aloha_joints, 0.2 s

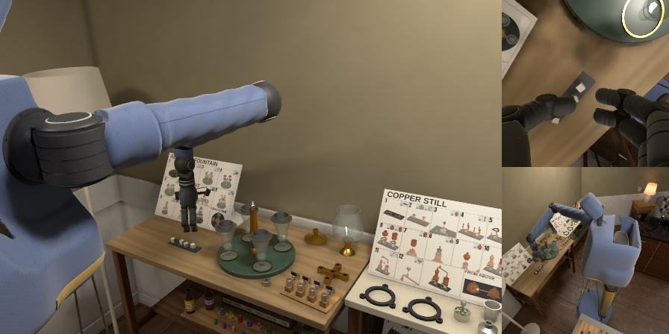R joints 90 25 -114 98 -67 -3 -40, 735 -76 103, -1 0 -100, -92 -39 1, 23, tips 0 -23 159, 15 22 160, -15 22 160. Torso joints 905. Base. Camera -539 -864 891, 87 36 -35, 36 -93 -6
[1.578, 0.428, -1.994, 1.715, -1.161, -0.049, -0.700, 0.15, 0.000, -0.023, 0.159, 0.015, 0.022, 0.160, -0.015, 0.022, 0.160, 0.905, 0.000, 0.000, 0.000]

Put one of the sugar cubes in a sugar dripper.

[1.558, 0.419, -1.995, 1.693, -1.148, -0.066, -0.692, 0.15, 0.000, -0.023, 0.158, 0.015, 0.022, 0.161, -0.015, 0.022, 0.161, 0.905, 0.000, 0.000, 0.000]
